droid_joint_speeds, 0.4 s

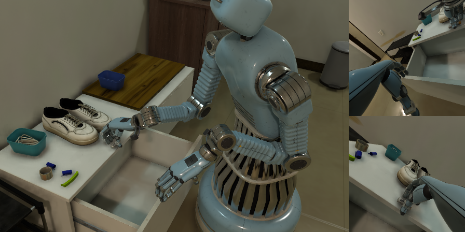R joints 26 13 -13 113 -34 -90 65, 568 -241 451, 1 0 -100, 67 -74 1, 34, tips 16 63 127, 25 114 127, 6 114 127, -11 116 122, -28 118 106. L joints -4 -2 -20 144 -19 -75 10, 417 101 483, -14 0 -99, -99 0 14, 108, tips 16 -23 126, 25 -155 127, 6 -155 127, -11 -156 122, -28 -156 103. Torso joints 82. Camera 744 780 1296, -33 -76 -56, -93 35 6

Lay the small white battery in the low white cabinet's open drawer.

[0.00, 0.00, 0.00, -0.01, 0.00, 0.00, 0.01, 0.77, 0.000, 0.015, -0.002, 0.000, -0.014, 0.001, 0.000, -0.015, -0.001, 0.000, -0.012, 0.000, 0.000, -0.014, 0.000, 0.00, 0.00, 0.00, 0.00, 0.00, 0.00, 0.00, 0.00, 0.000, 0.000, 0.000, 0.000, 0.000, 0.000, 0.000, 0.000, 0.000, 0.000, 0.000, 0.000, 0.000, 0.000, 0.000, 0.000]
